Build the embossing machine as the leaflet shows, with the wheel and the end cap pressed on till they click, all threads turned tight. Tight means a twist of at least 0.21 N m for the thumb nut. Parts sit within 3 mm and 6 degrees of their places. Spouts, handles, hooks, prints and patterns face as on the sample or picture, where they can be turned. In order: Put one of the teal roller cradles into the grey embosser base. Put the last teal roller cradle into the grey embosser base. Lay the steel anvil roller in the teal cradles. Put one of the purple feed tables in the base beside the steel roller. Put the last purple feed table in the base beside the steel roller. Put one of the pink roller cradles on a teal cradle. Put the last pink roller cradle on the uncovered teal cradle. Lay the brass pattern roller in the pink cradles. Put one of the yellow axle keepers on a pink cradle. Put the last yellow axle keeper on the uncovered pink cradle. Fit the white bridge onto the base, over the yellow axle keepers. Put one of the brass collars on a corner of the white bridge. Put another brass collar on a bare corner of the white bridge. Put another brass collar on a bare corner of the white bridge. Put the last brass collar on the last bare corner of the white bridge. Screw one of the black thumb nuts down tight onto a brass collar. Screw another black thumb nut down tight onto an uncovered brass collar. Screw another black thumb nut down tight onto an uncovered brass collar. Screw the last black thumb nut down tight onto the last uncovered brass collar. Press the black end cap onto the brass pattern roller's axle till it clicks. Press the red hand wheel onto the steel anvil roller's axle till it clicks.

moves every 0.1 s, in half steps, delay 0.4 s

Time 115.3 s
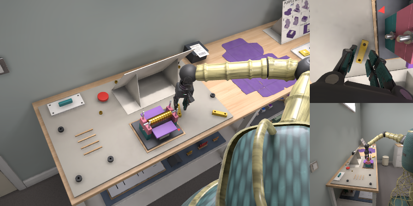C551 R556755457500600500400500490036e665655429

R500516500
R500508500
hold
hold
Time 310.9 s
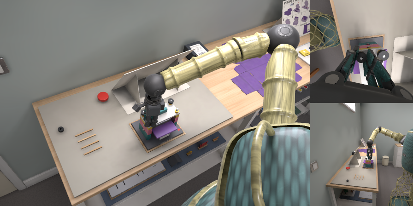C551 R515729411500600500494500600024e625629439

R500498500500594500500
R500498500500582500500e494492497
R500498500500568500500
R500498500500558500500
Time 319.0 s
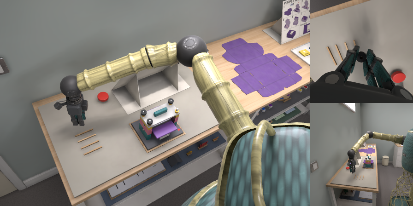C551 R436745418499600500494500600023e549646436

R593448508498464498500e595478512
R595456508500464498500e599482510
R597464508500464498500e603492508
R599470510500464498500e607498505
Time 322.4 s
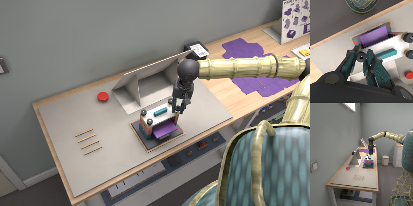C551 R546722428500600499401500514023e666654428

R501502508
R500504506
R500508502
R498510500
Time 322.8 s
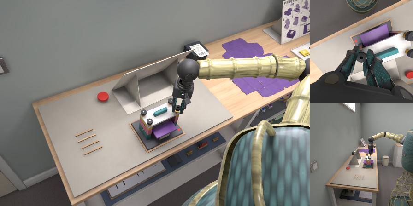C551 R547723429500600500401500514023e667654427

R498508498
R500508498
R500510498
R500508500
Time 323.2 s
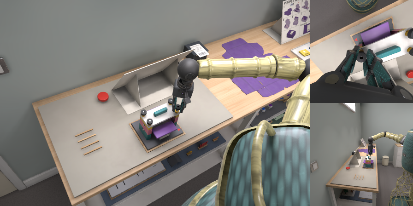C551 R547724430500600500401500514023e667654427

R498506500
R498504498
hold
hold
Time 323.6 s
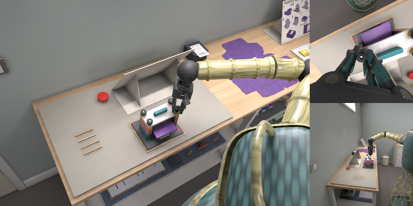C551 R547726430500600500401500514023e667654428

R500502500500514500500
R500502500500532500500
R500502500502562500500
R498502500502590500500e498506502
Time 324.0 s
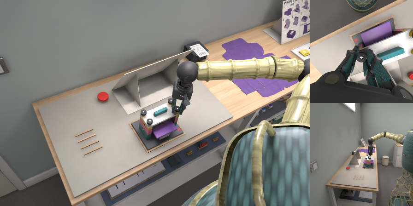C551 R547727430500600500401500514023e666654428

R498502500500602500500
R500502500500604500500
R500502500502604500500
R500502500502604500500
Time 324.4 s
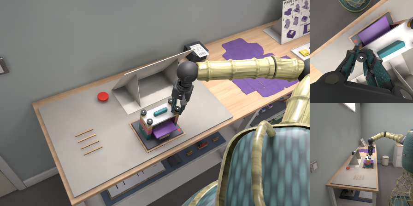C551 R547727430500600500408500538023e666654428

R500502500502604500500e500500500
R500502500502604500500
R500502500502604500500
R500502500502604500500e498504502
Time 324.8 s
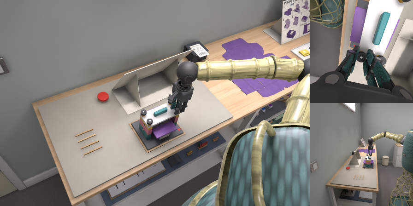C551 R547727430500600500460500592023e666654428

R500502498502604500500
R500502498502604500500
R500502498502604500500
R500502498502604500500
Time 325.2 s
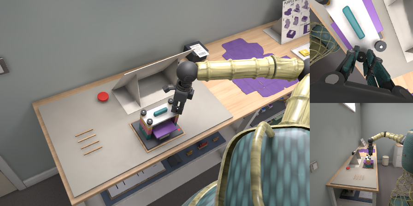C551 R547727430500600500536500593023e666654428

R500502498502602500500e498502500
R500502498502602500500
R500502498500604500500
R500502498500604500500
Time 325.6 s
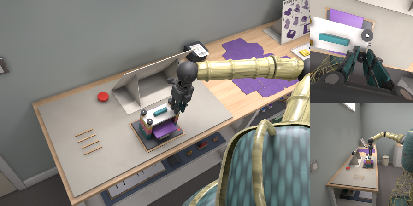C551 R547727430500600500592500540023e666654428

R500502498500602500500e498502500
R498502498500594500500
R500502498502578500500
R500502498502544500500
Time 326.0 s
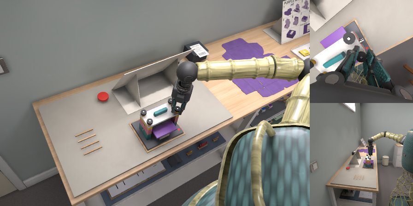C551 R547727430500600500593500464023e666654428

hold
hold
R498502500500498500511
R498502498500486500500
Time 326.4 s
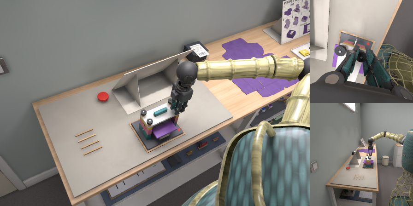C551 R547727430500600500549500413023e666653428

R500502498500468500500
R500500498500440500500e504506500
R500500500500414500500
R500500500500402500500
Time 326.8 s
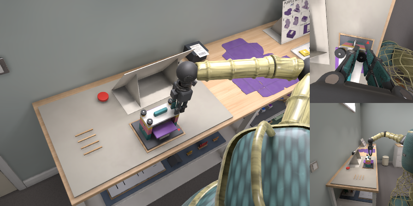C551 R547727431500600500544500410026e666653428

R498498500500400500500
R498498498500400500500e500504502
R500498498500400500500
R500500500500400500500
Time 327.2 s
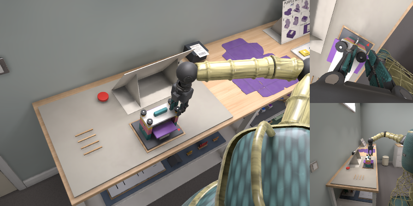C551 R547728430500600500577500437034e666654428

R500500500500400500500
R498498498500400498500e500506502
R500498498500402498500
R500500498500402500500
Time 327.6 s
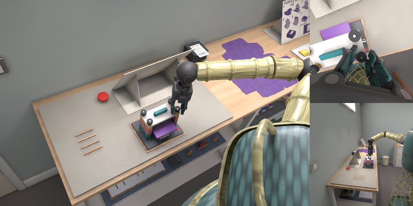C551 R547728430500600500600500507034e666654428

R500500498500400500500
R500500498500400500500
R498498500500400500500
R498498500500400500500e498508500
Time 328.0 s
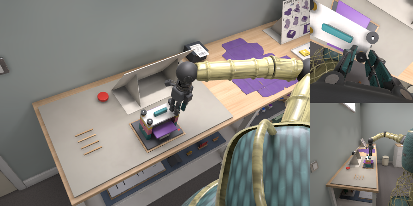C551 R547728431501600500567499574034e666655428

R500500498500400500500
R500500498500402500500
R500498500500402498500
R498498498500400498500
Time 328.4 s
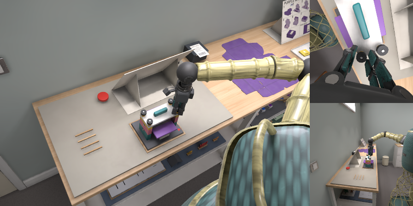C551 R547728431500600501498499600034e666654428

R498500498500400500500e500504500
R500500500500400500500
R500500500500400500500
R498498498500400500500
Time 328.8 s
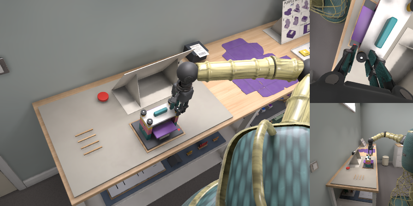C551 R547728431500600500430500572034e666654428

R498498498500400500500e500506500
R500500498500400500500
R502500500500402498500
R500500500500406498500
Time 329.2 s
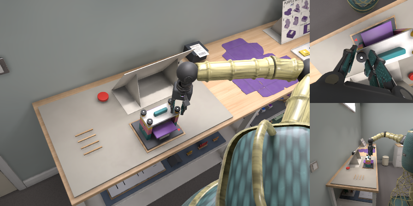C551 R547728431500600501400500504034e666655428

R498500498498412500500
R498498498500438500500e502506500
R500498500500474500500
R500500500500494500500
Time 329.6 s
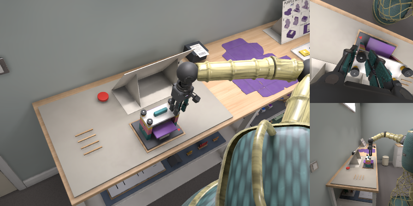C551 R547728431500600501425501434034e666655428

hold
R498500498500500500480
R500500498500510500500
R500498498500524500500
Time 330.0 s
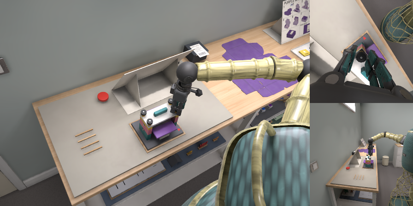C551 R547728430500600500462500408034e666655428

R500498498500548500500
R500498498500578500500
R500498498500594500500
R500498498500598500500e498504500
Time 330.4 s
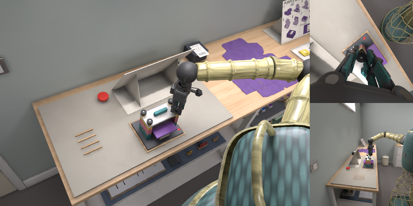C551 R547728431500600500459500409023e666655428

R500498498502600500500
R500498498502600500500
R500498498500600500500
R498498498500600500500
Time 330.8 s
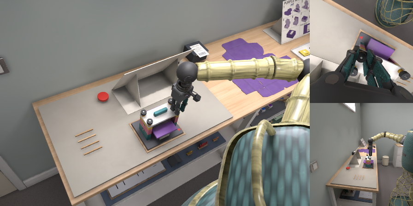C551 R547728431500600500419500441022e666655428

R498498498500600500500e502502500
R498498498502600500500
R498498498502600500500
R498498498502600500500
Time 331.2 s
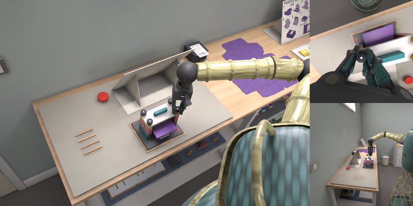C551 R547728431500600500401500513022e666655428

R498498498502600502500e502504500
R498498498502600502500
R498498498502600502500
R498498500502600502500
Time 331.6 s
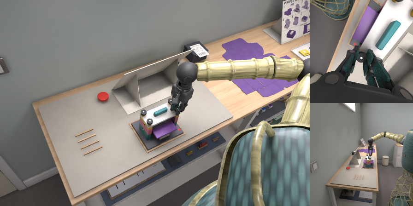C551 R547728431500600500437500578022e666654428

R498498500502600502500e500506500
R498498500502600500500
R498498500502600500500
R498498500502600500500
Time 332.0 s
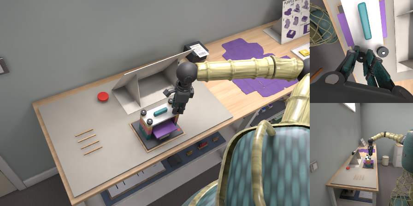C551 R547728430501600500508500600022e666654428

R498498500502600500500
R498498500502598500500e500502500
R498498500502598500500
R500498500502600500500
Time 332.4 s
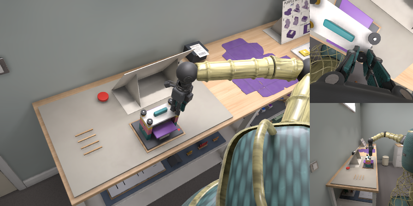C551 R547728430501600500574500567022e666654428

R500498500502600500500
R500498500502600500500e496502500
R498498500502598500500
R500498500502592500500
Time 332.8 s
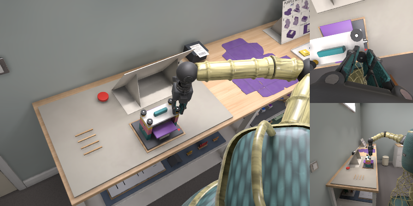C551 R547728430500600500600500498022e666654428

R500498500502576500500
R500498500502542498500
hold
hold
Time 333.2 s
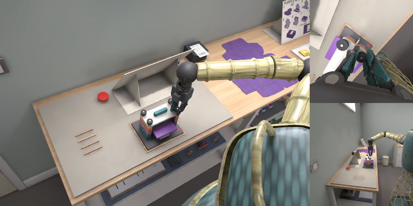C551 R547728430500600500572500430022e666654428

R500498500502486500511
R500498500502466500500e500506500
R500498500500438498500
R500500498500414498500
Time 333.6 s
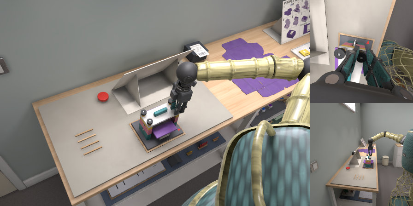C551 R547728430500600500543500410022e666653428

R498500498500402500500
R498500498500400500500e502502500
R500498498500400500500
R500500498500400498500
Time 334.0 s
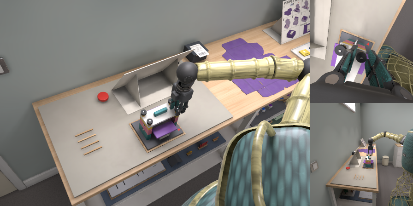C551 R547728431500600500565500424033e666654428

R500498500500400498500e498506502
R498498500500402500500
R500500498500402500500
R500500498500400500500
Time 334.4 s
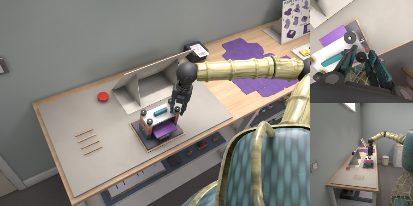C551 R547728430500600500599500488033e666654428

R498500498500400500500
R498500498500400498500e500506502
R500500498500400498500
R500500500500400500500
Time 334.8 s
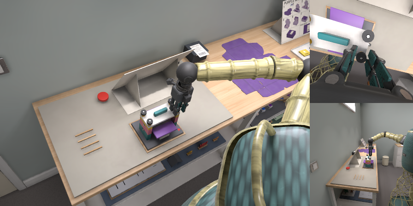C551 R547728431500600501580499560033e666654428

R500498500500400500500
R500498498500402498500
R498498498500402498500
R498500500500400500500e500508500
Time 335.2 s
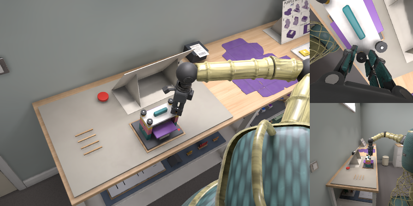C551 R547728430500600501517499599033e666655428

R500500500498400500500
R502500498498400500500
R500498498500400500500
R498498498500400500500
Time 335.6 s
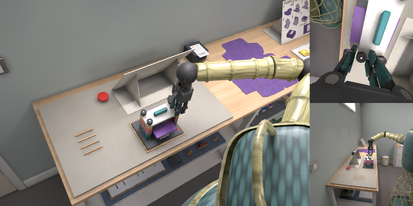C551 R547728430500600501445499583033e666654428

R498498498500400500500e498504500
R500500500500400500500
R500500500500402500500
R498498500500402500500
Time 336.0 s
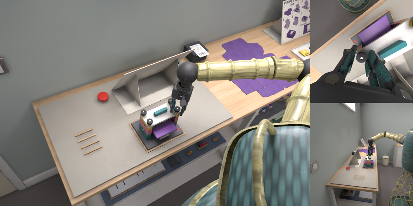C551 R547728430500600500403500522033e666655428

R498498498500404500500e498500500
R500500498500412500500
R500500498500438500500
R500500500500474500500
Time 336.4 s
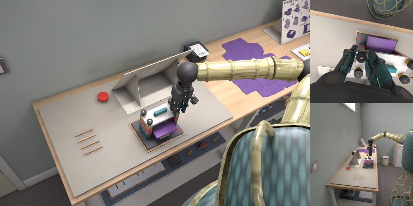C551 R547728431500600500414500449033e666655428

hold
hold
R500498498500502500480
R500498498500514500500
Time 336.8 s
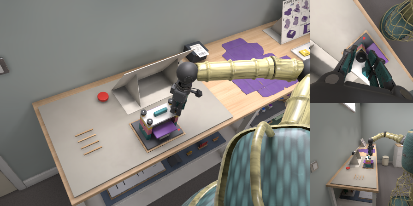C551 R547728430500600500459500409033e666655428

R500500498500530500500
R500500498502560500500e496506502
R500500498502586500500
R500500498500598500500
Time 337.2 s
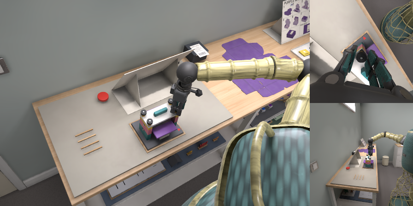C551 R547728431500600500461500408027e666655428

R498500498500600500500
R498500498500600500500
R498500498500600500500e502502500
R500500498500600500500
